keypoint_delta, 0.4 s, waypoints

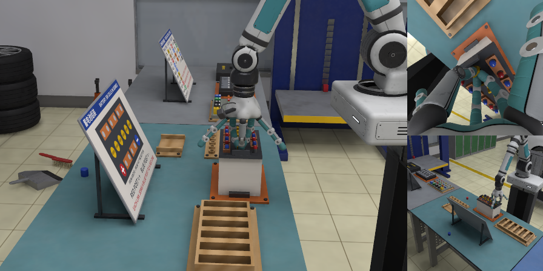R 114 526 1361, 0 100 0, 7 0 100, 4, tips 0 -7 146, 113 -37 129, 9 8 146, -3 12 145, -113 -37 129. Base. Camera 684, 0 34 94, 100 -1 0

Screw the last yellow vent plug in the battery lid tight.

R498501500486500513514500488t500517489i500500500m493492494r504487493l500500500 B500500500
